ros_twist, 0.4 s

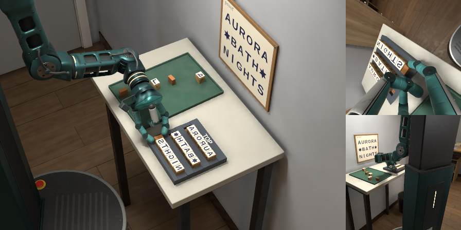R 404 -92 47, 24 -59 -77, -29 71 -64, 36, tips 0 30 106, 19 11 158, -24 14 152. Base. Camera 391 -1190 1357, 4 67 -74, 100 -8 -2

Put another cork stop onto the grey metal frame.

twist: {linear: {x: -0.018, y: 0.038, z: 0.057}, angular: {x: 0.16, y: 0.07, z: 0.02}}
gripper: {position: 0.040}
thumb: {thumb_x: 0.000, thumb_y: 0.000, thumb_z: 0.000}
index: {index_x: 0.004, index_y: 0.002, index_z: -0.008}
middle: {middle_x: 0.000, middle_y: 0.000, middle_z: 0.000}
cmd_vel: {linear: {x: 0.000, y: 0.000}, angular: {z: 0.000}}
